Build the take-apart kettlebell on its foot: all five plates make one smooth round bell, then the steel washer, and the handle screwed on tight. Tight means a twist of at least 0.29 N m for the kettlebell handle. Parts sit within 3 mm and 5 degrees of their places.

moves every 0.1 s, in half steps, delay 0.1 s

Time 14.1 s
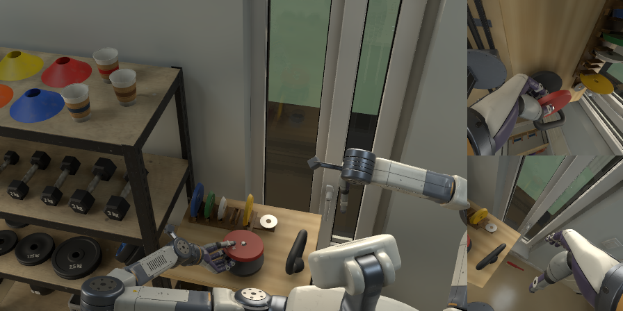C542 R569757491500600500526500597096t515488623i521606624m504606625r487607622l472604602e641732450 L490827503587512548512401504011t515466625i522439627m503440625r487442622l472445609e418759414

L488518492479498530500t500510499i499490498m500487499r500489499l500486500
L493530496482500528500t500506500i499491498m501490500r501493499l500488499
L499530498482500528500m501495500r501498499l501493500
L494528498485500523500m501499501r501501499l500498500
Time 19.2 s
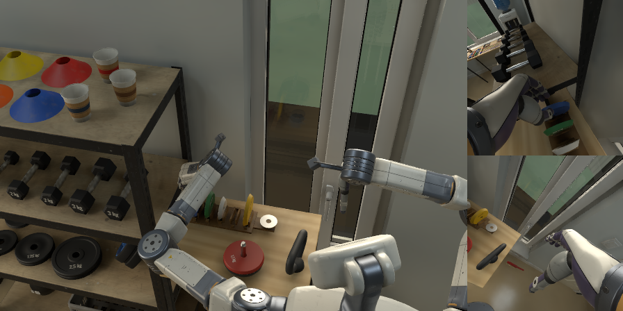C542 R569757491500600500526500597096t515488623i521606624m504606625r487607622l472604602e641732450 L462815564509594533596500473023t515473624i521434625m504434626r488433621l473431609e443788469

L498544499
L498540499
L498538499e495502495
L498536501e497500497
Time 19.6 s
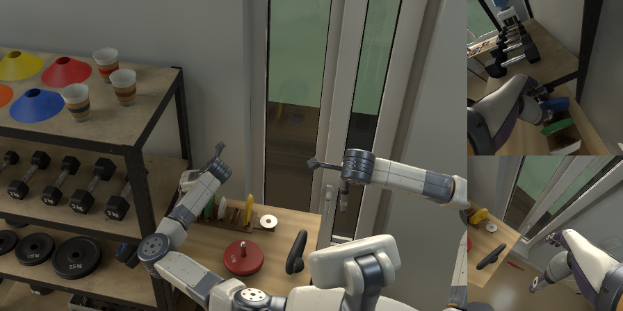C542 R569757491500600500526500597096t515488623i521606624m504606625r487607622l472604602e641732450 L462823564509594533596500473023t515473624i521434625m504434626r488433621l473431609e442790468

L498532501e499504498
L498520501e501508498
hold
hold
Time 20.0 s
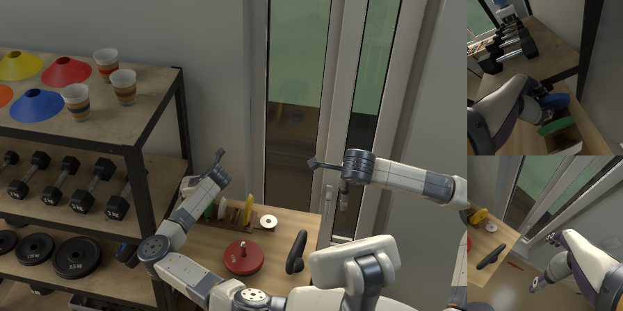C542 R569757491500600500526500597096t515488623i521606624m504606625r487607622l472604602e641732450 L461829564509594533596500473023t515473624i521434625m504434626r488433621l473431609e442791468

Lt500496500i500504500m500505500r500504500l500505500
hold
Li500504500m500506499r500504500l500505500
Lt500497500i500504500m500506499r500504500l500505500
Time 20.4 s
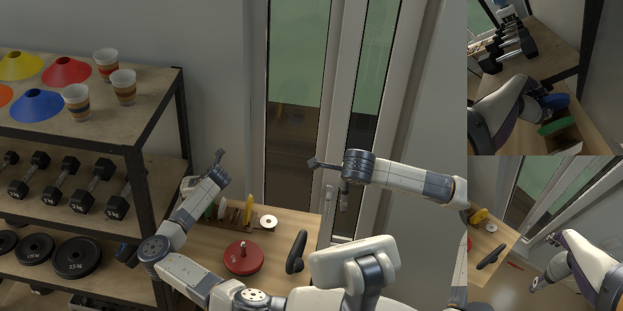C542 R569757491500600500526500597096t515488623i521606624m504606625r487607622l472604602e641732450 L461829564509594533596500473015t515469624i521438625m504439625r488437621l473436609e442791468

Lt500497500i500504500m500505500r500504500l500505500
Lt500497500i500505500m500504500r500504500l500505500
Lt500501500i500505500m500499500r500504500l500505500
Li500505500r500504500l500505500
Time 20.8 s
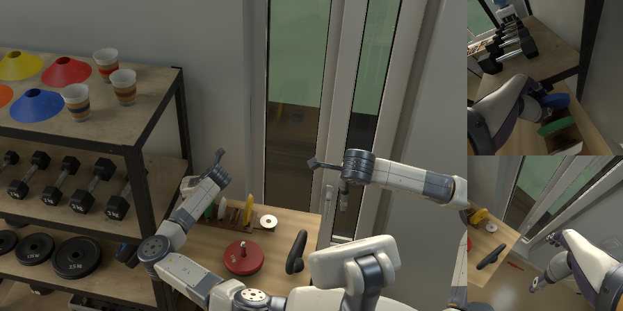C542 R569757491500600500526500597096t515488623i521606624m504606625r487607622l472604602e641732450 L461828564509594533596500473010t515468624i521443626m504443626r488441621l473442609e442791468

Lt500498500i500501500m500501500r500507500l500505500
L498500499t502481494i500508496m500506498
Lt504465485i499517492m500511496r500504498
L498500499t507455475i499523488m501513494r501507497l501503499
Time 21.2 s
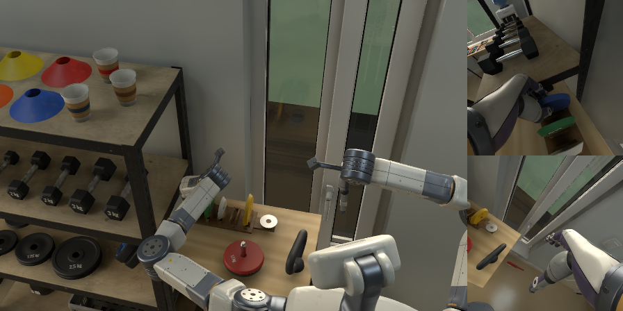C542 R569757491500600500526500597096t515488623i521606624m504606625r487607622l472604602e641732450 L461829564509594533596500472007t515467624i521445625m504444625r487445622l472445609e442791467

L498500501t506457475i498522489r501508497
Lt506457475i499523489m501513494r501507497
L498498501i499523488r501507497l501503499
L498494501r501508496
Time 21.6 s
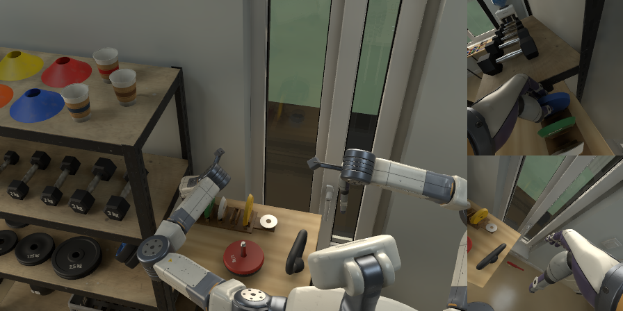C542 R569757491500600500526500597096t515488623i521606624m504606625r487607622l472604602e641732450 L461828564509594533596501472005t515465624i520445625m504445625r487445622l472446609e442791467

L498486499
L500476500
L500464500
L501452498
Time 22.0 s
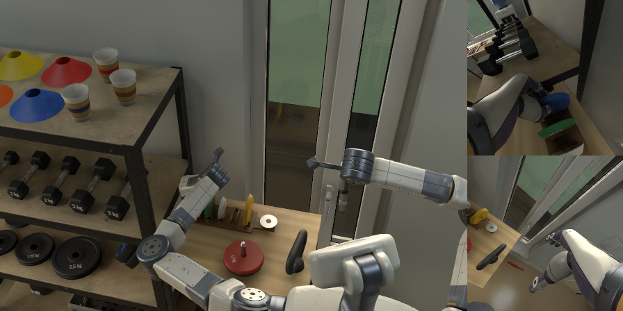C542 R569757492500600500526500597096t515488623i521606624m504606625r487607622l472604602e641732450 L460827565509594533596500472005t515465624i521445625m504445625r487445622l472446609e442790468

L501446496
L501440496
L501442496
L501454496
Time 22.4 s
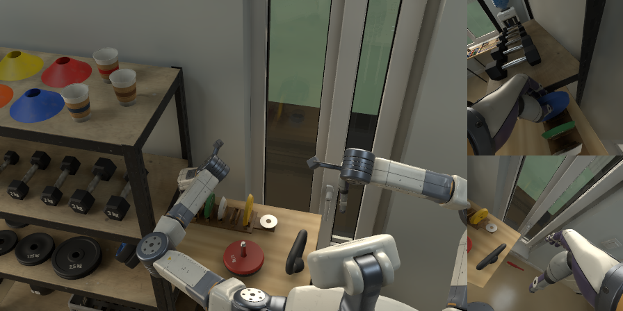C542 R569757491500600500526500597096t515488623i521606624m504606625r487607622l472604602e641732450 L460817564509594533596500473005t516465624i521444625m504445625r487447621l473448609e442788469

Li498525487m501512493r501505498
hold
hold
hold
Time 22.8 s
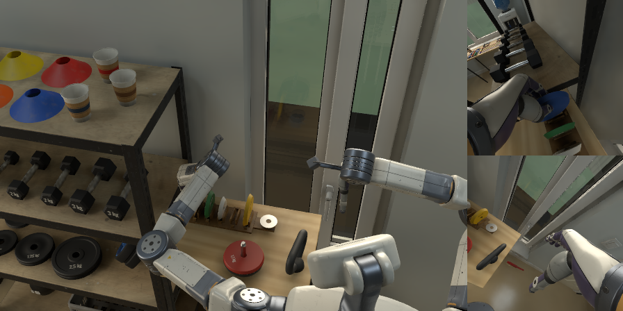C542 R569757491500600500526500597096t515488623i521606624m504606625r487607622l472604602e641732450 L460815564509594533596500473005t516465624i521444625m504445625r488447621l473448609e442787469

hold
hold
L504490495
Lt503458475
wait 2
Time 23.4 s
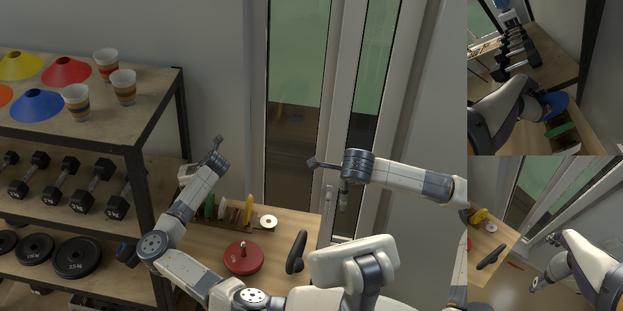C542 R569757491500600500526500597096t515488623i521606624m504606625r487607622l472604602e641732450 L461815564509594533596500473005t516465624i521444625m504445625r488447621l473448609e442787469

L499468496498498491500
L500442494496496484500
L503414488495494474500
L506406477492492467500
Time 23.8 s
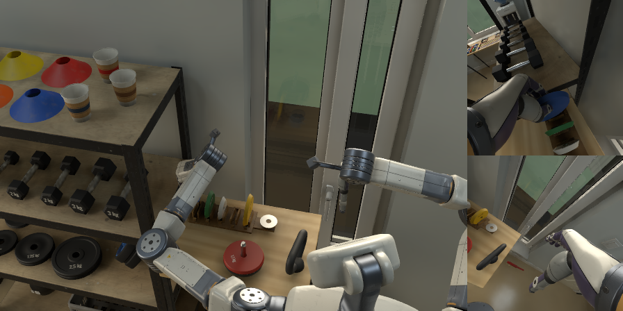C542 R569757491500600500526500597096t515488623i521606624m504606625r487607622l472604602e641732450 L461807563517593531596490475005t516465624i521444625m504445625r488447621l473448609e443785470

L511410468494490461500e496468501
L515424459495490459500
L519444451495490459500
L522458442495490457500
